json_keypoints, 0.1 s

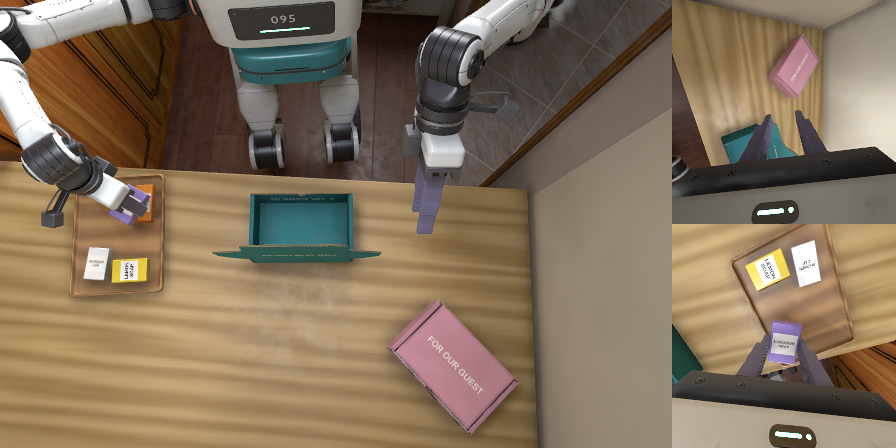R 455 -358 90, 0 0 -100, -55 -84 0, 50. L 580 204 288, 57 -5 -82, 82 -7 57, 42. Base. Camera 736 44 983, -22 3 -98, 9 100 1
{"right": {"points": [455.0, -357.9, 210.5, 473.6, -329.2, 90.3, 435.5, -387.4, 90.6]}, "left": {"points": [511.2, 210.5, 386.8, 605.0, 202.1, 306.3, 554.2, 206.7, 270.6]}, "base": [0.0, 0.0, 0.000]}

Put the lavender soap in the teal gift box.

{"right": {"points": [464.8, -307.3, 219.5, 480.8, -278.9, 99.4, 448.2, -335.7, 99.5]}, "left": {"points": [511.0, 211.0, 386.9, 604.9, 202.5, 306.4, 554.1, 207.1, 270.7]}, "base": [0.1, 0.0, 0.000]}
